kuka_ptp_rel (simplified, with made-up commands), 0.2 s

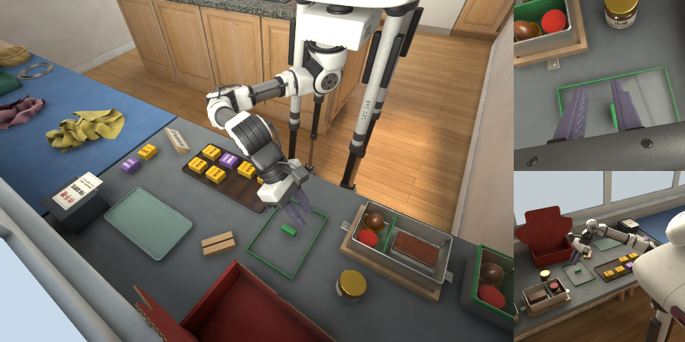R joints 40 86 -68 100 -73 82 -28, 738 190 961, 0 57 -82, 100 0 0, 28. Torso joints 536. Base. Camera 1029 302 1470, -51 -41 -75, -56 82 -7

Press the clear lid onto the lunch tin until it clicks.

PTP_REL {A1 2.56, A2 -1.13, A3 -0.09, A4 -1.36, A5 0.39, A6 1.35, A7 -3.97}
